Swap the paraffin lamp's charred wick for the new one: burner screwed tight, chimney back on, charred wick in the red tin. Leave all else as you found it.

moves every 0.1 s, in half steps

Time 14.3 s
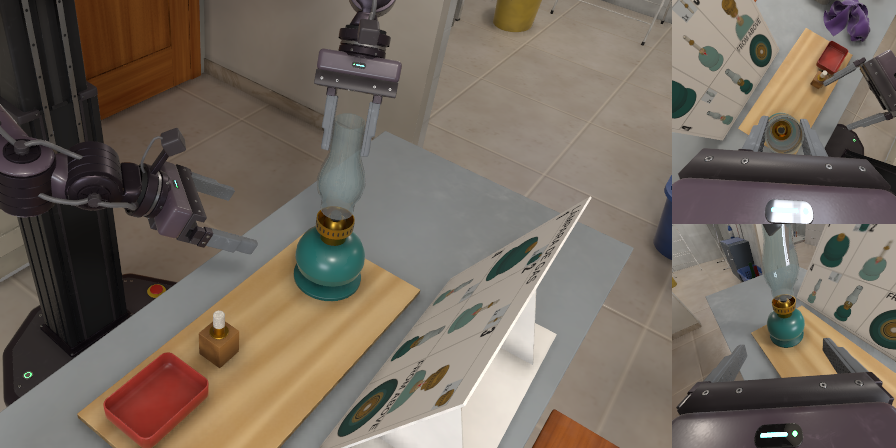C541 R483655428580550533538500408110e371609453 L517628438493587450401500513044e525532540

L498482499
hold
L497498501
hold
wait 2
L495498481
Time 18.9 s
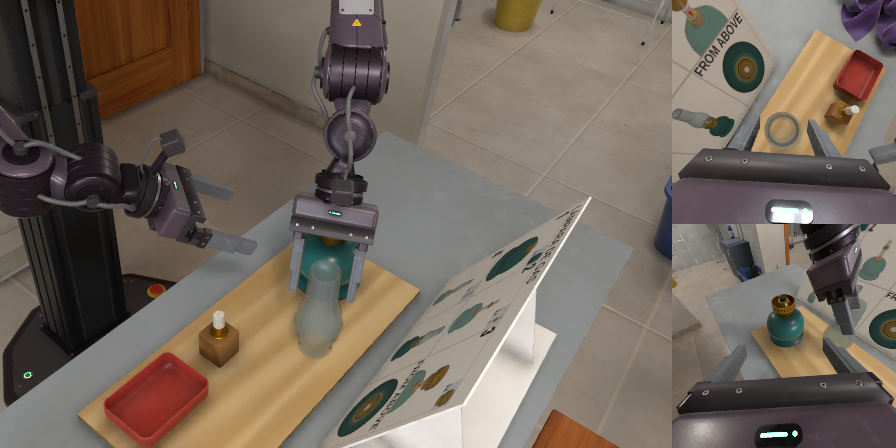C541 R483655428580550533538500408110e371609453 L514661403493587450401500514068e511557498

L505442538500514493500
L504444544502532485500
L501464540503558472500e514442504
L501490533505578461500e501460487
L500500528505588456500e497480489
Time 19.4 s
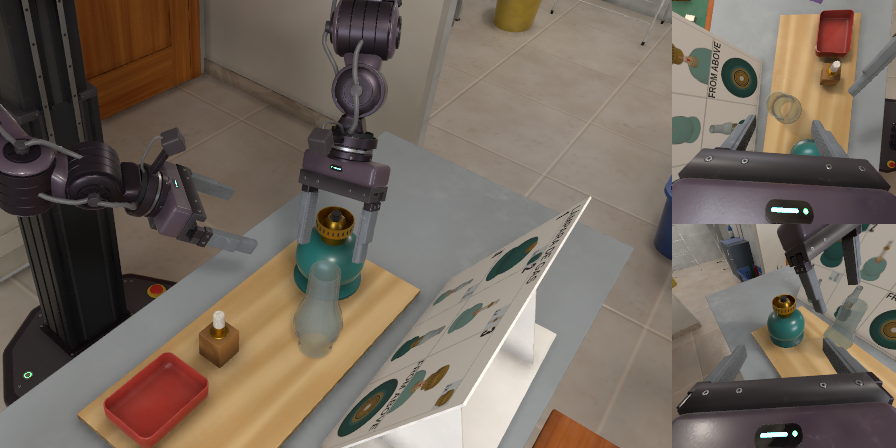C541 R483655428580550533538500408110e371609453 L515652414492590456423523560080e517543504

L500502528507590457500e498492496
L501500529506590459500e499498497
L502500532505592461500e499494497
L502500532506594462500e498492496
L500500528507594465500e497500493
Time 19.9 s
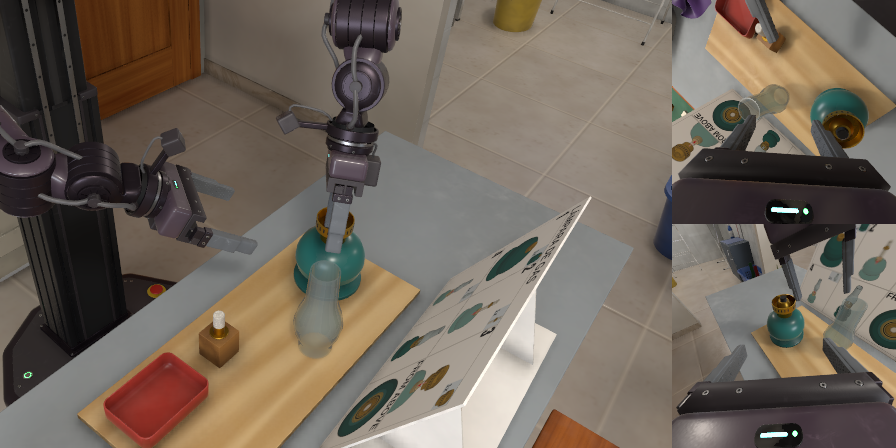C541 R483655428580550533538500408110e371609453 L516653421494594467500533594080e518541504

L500500528505596468500e499498495
R502500501 L501500529506596471500e498494492
R512512507 L501500529507596472500e497498493
R527526514501500498500 L501500529506596474500e499502495
R546540520502500497500 L501500529506598478500e496492491
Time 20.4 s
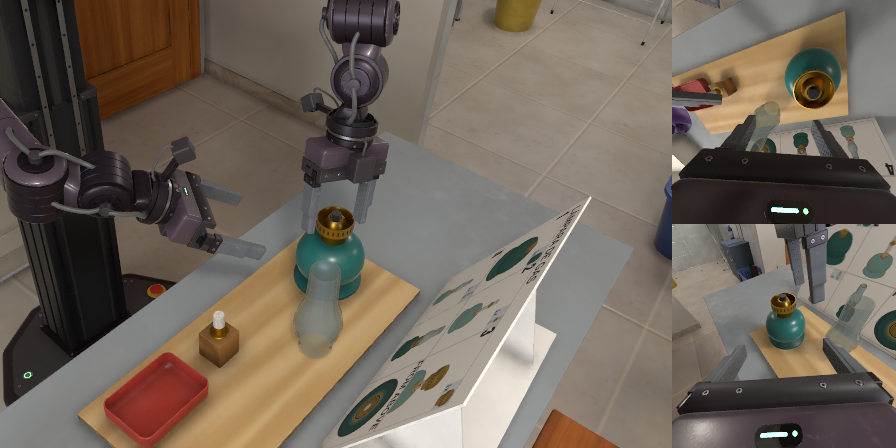C541 R488659430580549533538500408110e373609453 L516653429496598479588514546080e518539503

R562552525500500496500 L500500531510598480500e494494487
R564556526500500496500 L501500529509598482500e497504493
R560554524500502496500 L501500529508600484500e498500492
R546542520 L500502531508600486500e496500495
R529526515501500498500 L500498528509598489500e497504493
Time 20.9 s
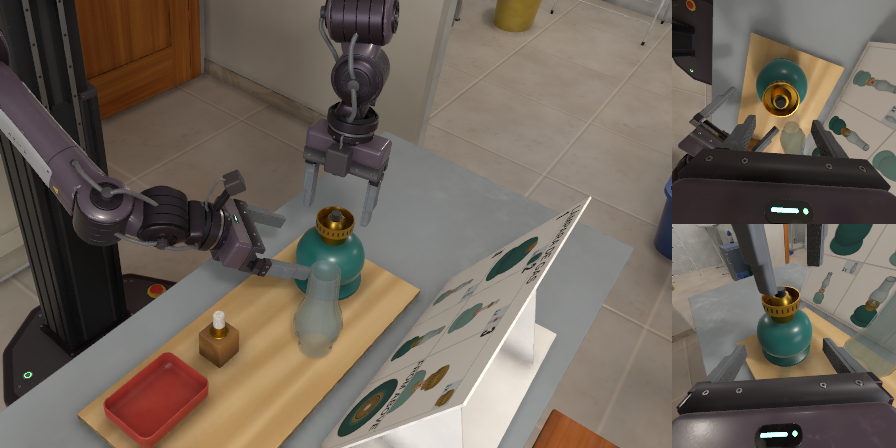C541 R504673436582546534538500408110e388609449 L517654437497600491589499454080e517538502

R512512507 L499498530511596490500e496502488
L498498527510590492500e495496485
R497498501 L499498521508568495500e494492483
L499498513505546496500
L500498507502524497500
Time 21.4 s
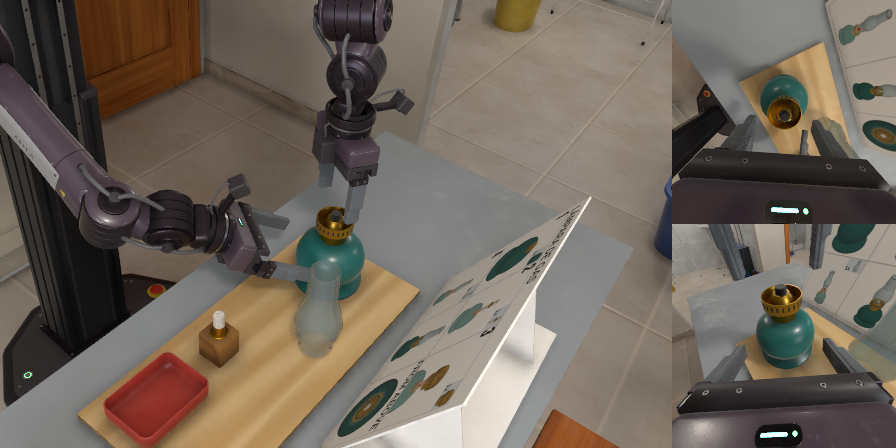C541 R505674437582545534538500408110e390609448 L517654442500600499542499409080e516535500

hold
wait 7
R499498502
hold
hold
R516506508 L498518499500500500492
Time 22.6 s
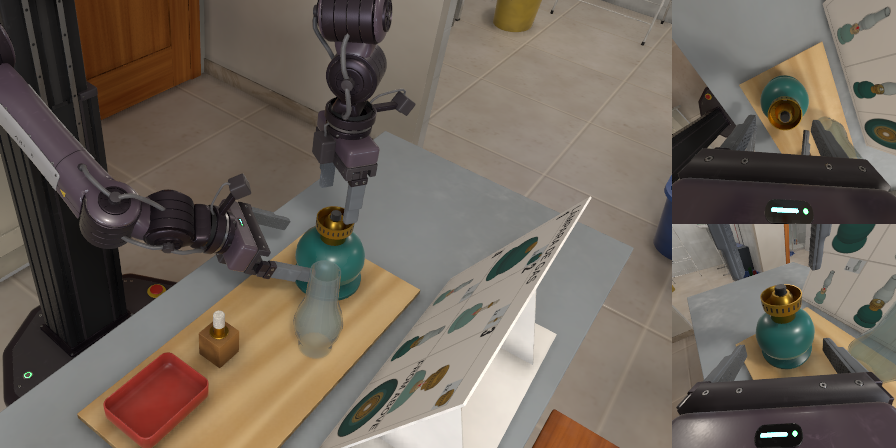C541 R505674437582545534538500408110e390609448 L518654442500600499541499409080e516535500

R532512512 L497538498502500501500
R534510513 L498544499
R531508511 L498540499
R525504513 L497536501e491538495
R519500511 L496530502e494540499
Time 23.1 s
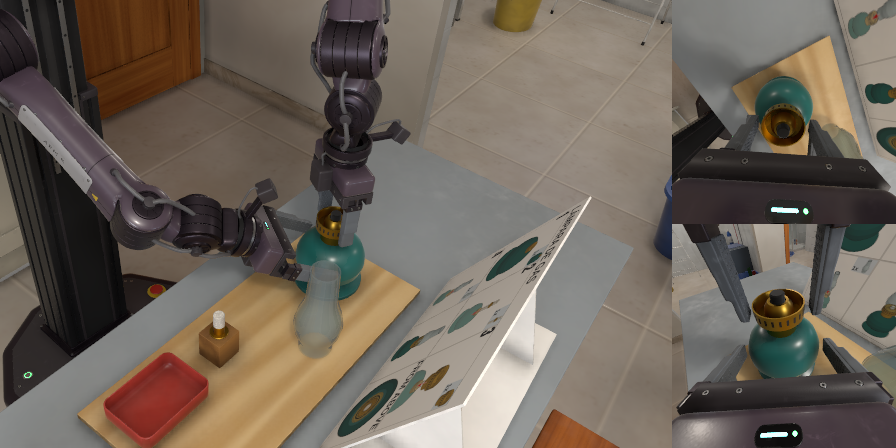C541 R515677440582545534538500408110e398608446 L518666441499600501541501409072e513544497

R509498508 L498516503e496526500
hold
hold
R497500501500500500460 L497498501500500500473
R497500501500500500460
R497498501500500500460 L497498501
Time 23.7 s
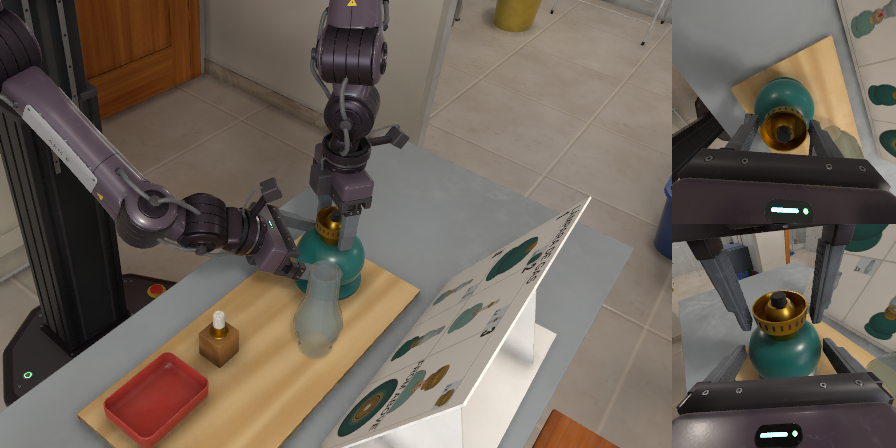C541 R515677441582545534538500408110e399607446 L518667442500600500541501409069e513547497

hold
R497498501500500500460
R497498501500500500490
R499498502500502500490
R499498502498502499490
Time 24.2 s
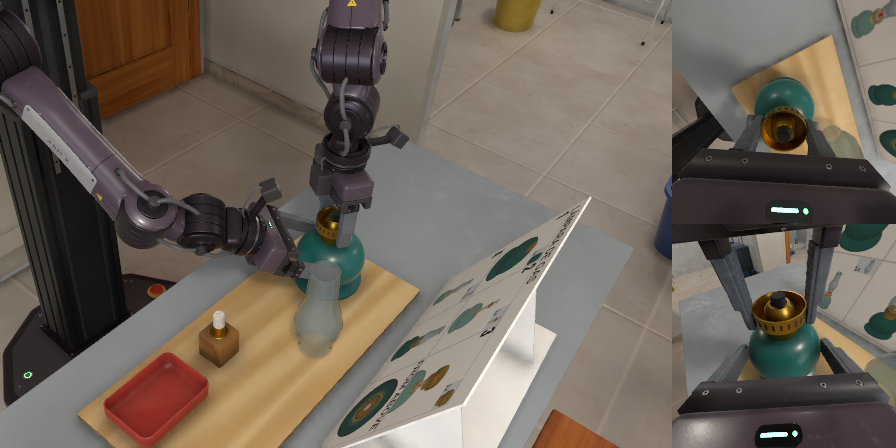C541 R515677441582546534538500408103e399608446 L518667442500600501541501409058e513547497

hold
hold
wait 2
L497498501500488500500
L497498501500474500500
L497498501500456500500
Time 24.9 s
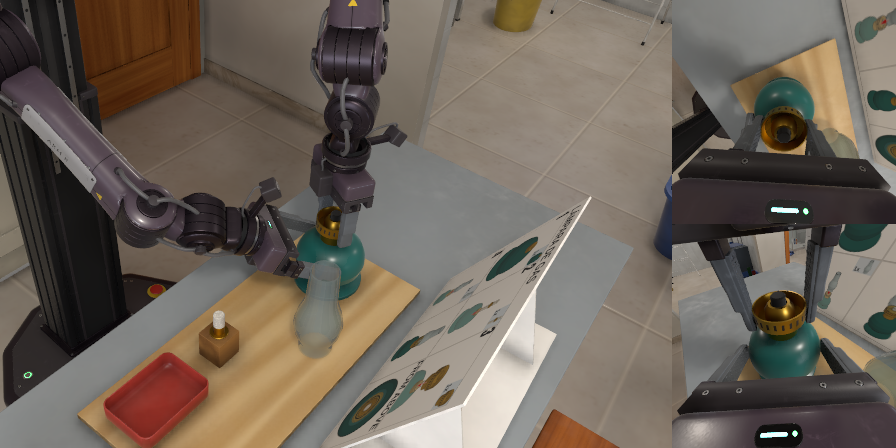C541 R515677441582546534538500407103e399608446 L518667442500600500549501413058e513548498

L497498501500438500500
L497498501500416500500
L497498501501400498500
L497498501501394498500
L497498501500394500500
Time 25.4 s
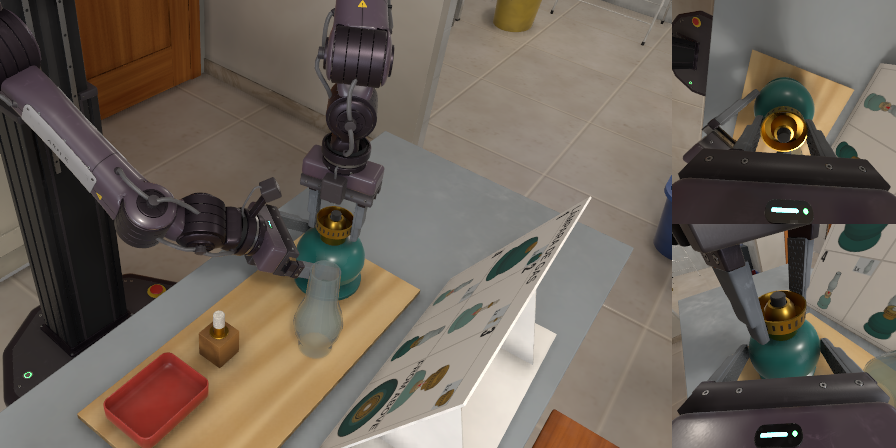C541 R515677441582546534538500407103e399608446 L518667442500600500597501475058e514554502

L497498501500392500500
L497498501501392498500
L497498501501394498500
L497498501501394498500
L497498501501392498500
